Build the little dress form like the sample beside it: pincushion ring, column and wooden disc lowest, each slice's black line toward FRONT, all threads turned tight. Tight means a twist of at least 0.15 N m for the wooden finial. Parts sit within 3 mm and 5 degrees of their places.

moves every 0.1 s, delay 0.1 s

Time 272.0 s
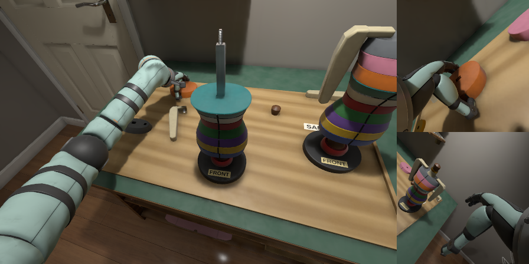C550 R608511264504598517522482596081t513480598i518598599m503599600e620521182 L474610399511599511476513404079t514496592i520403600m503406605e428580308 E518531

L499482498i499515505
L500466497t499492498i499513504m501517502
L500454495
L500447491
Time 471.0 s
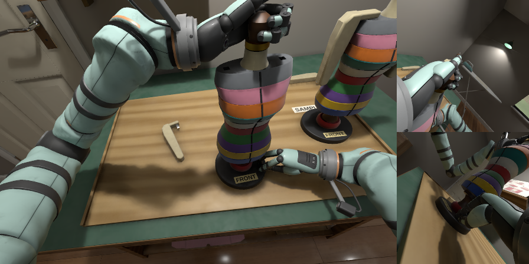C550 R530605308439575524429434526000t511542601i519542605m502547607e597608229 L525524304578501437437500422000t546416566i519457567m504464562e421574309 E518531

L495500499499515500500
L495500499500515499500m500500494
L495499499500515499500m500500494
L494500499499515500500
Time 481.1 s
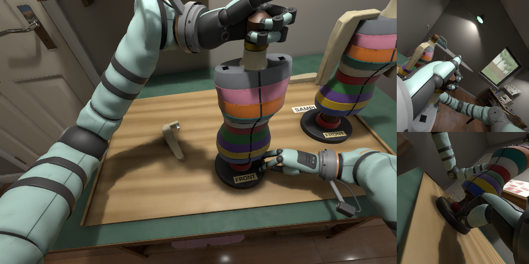C550 R530605308439575524429434526000t511543601i519542606m502547607e597608229 L519524301537500407407500463000t547416565i518458569m504467561e431574311 E518531

Li500489509m500483516
Li500493504m500489507
Li500498501
hold
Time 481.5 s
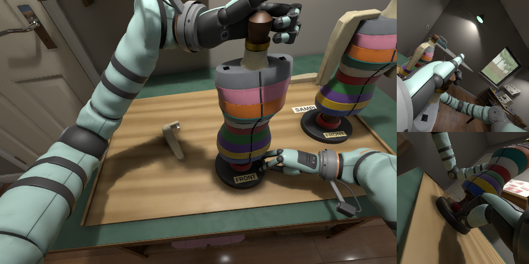C550 R530605308439575524429434526000t511543601i519542606m502547607e597608228 L519524302537500407407500463000t554419567i519446580m504446584e431574311 E518531

hold
L502498504
L504495506
L503489505
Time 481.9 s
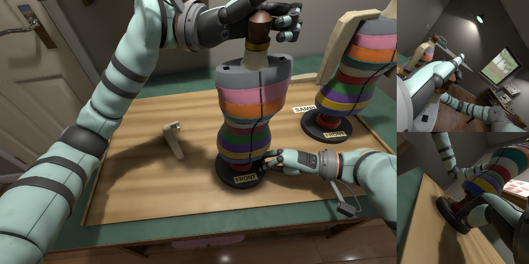C550 R530605308439575524429434526000t511543601i519542606m502547607e597608228 L519524302537500407407500463000t554419567i519446580m504444585e431573311 E518531

L501482503
L500477502
L500476501
L500480501
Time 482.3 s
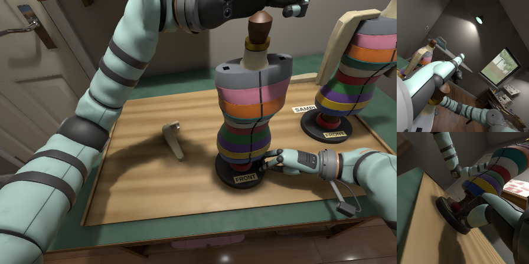C550 R530605308439575524429434526000t511543601i519542606m502547607e597608229 L520517303537500407407500463000t554419567i519446580m504444585e433568313 E518531

L500486501
L500492501
hold
hold
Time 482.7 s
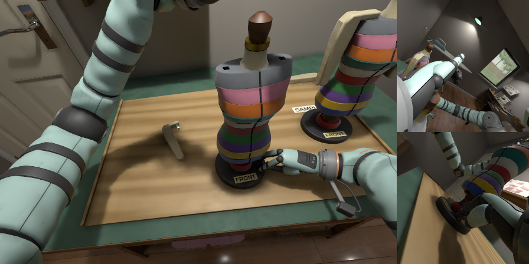C550 R530605308439575524429434526000t511543601i519542606m502547607e597608229 L520510303537500407407500463000t554419567i519446580m504444585e434563314 E518531

hold
R502496500t502496502i498495498m501492497
R504490499t502484504i499506501m500504499
R511482496t502473503i500523502m499521501
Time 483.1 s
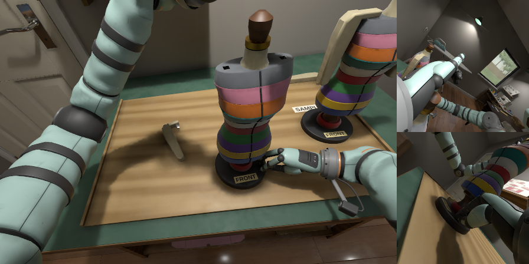C550 R531603307440576523429435527000t510540602i518540605m503544607e598607228 L520510303537500407407500463000t554419567i519446580m504444585e434563313 E518531

R517474491t503473502i500527501m500521500
R516476491t501480500i499517499m501513498
R511484494i499510499m502508498
R506492497i499505499m501505499
